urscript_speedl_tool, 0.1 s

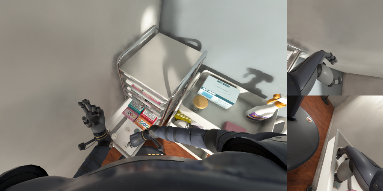R -52 898 149, -19 94 28, -83 0 -56, 56, tips 16 11 124, 24 82 125, 6 82 125, -10 40 66, -22 39 60. L -233 460 185, 0 -100 0, 33 0 -95, 50, tips 15 -14 124, 24 -79 125, 7 -79 125, -10 -40 66, -21 -39 60. Camera 1422, 0 88 48, 100 0 0

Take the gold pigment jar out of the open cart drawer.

speedl(in_tool([0.001, 0.000, 0.019, 0.00, 0.00, 0.00]), a=5) # right
rq_move(106) # right
set_thumb([-0.012, 0.002, 0.000]) # right
set_index([0.000, 0.000, 0.000]) # right
set_middle([0.000, 0.000, 0.000]) # right
set_ring([0.000, 0.000, 0.000]) # right
set_little([0.000, 0.000, 0.000]) # right
speedl(in_tool([0.000, 0.000, 0.000, 0.00, 0.00, 0.00]), a=5) # left
rq_move(122) # left
set_thumb([0.000, 0.000, 0.000]) # left
set_index([0.000, 0.000, 0.000]) # left
set_middle([0.000, 0.000, 0.000]) # left
set_ring([0.000, 0.000, 0.000]) # left
set_little([0.000, 0.000, 0.000]) # left
